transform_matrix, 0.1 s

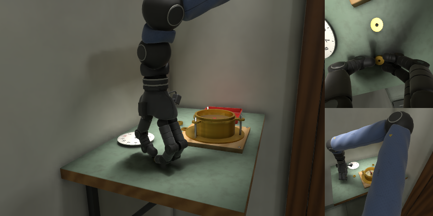R 584 205 11, 0 0 -100, -92 -40 0, 15, tips 0 -20 158, 15 18 160, -15 18 160. Base. Camera 41 374 279, 92 -31 -23, -33 -94 -3
matrix: 0.399 -0.917 0.001 0.584 -0.917 -0.399 -0.001 0.205 0.002 -0.001 -1.000 0.011; gripper: 0.015; thumb: 0.000 -0.020 0.158; index: 0.015 0.018 0.160; middle: -0.015 0.018 0.160
base: 0.000 0.000 0.000

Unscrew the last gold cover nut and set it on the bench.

matrix: 0.400 -0.917 0.001 0.584 -0.917 -0.400 -0.002 0.205 0.002 0.000 -1.000 0.011; gripper: 0.023; thumb: 0.000 -0.024 0.158; index: 0.015 0.022 0.160; middle: -0.015 0.022 0.160
